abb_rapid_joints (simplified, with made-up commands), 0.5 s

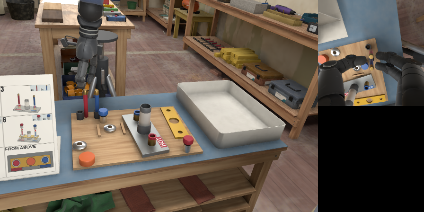R joints 100 3 -117 64 -62 19 -167, 950 104 152, 8 10 -99, 78 -63 0, 21, tips 0 -23 158, 15 20 160, -15 21 160. Torso joints 647. Camera 131 467 582, 65 -58 -50, -62 -78 9
MoveAbsJ [99.8,2.8,-117.2,63.7,-62.5,18.7,-166.7], v10, fine, tool0;
g_MoveTo 21.0;
Set_thumb [0.0,-22.7,158.3];
Set_index [15.2,20.4,159.9];
Set_middle [-15.2,21.1,160.1];
Set_torso [646.7];

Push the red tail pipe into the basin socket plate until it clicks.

MoveAbsJ [97.1,2.4,-118.2,62.9,-60.5,17.0,-166.6], v100, fine, tool0;
g_MoveTo 16.2;
Set_thumb [0.0,-18.7,158.3];
Set_index [15.2,16.4,159.9];
Set_middle [-15.2,17.1,160.1];
